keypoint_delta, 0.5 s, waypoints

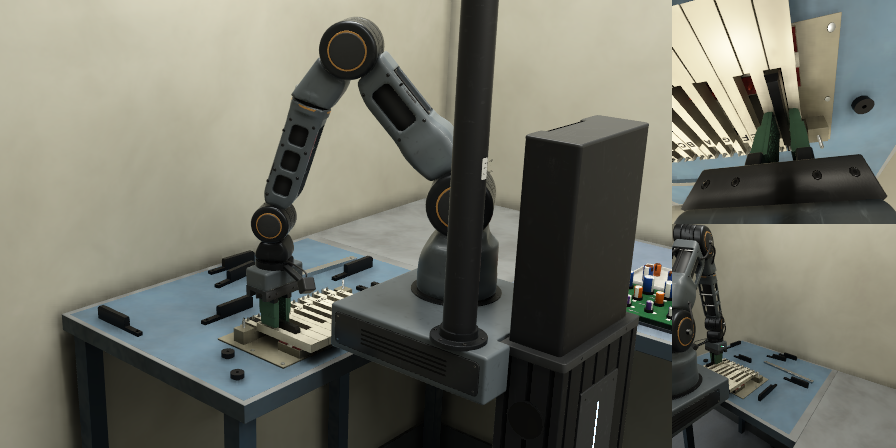R -100 684 1585, 1 100 0, -67 1 -75, 16. Base. Camera 735, 1 30 95, 100 -2 0

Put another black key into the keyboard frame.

R465478507492500517507500485
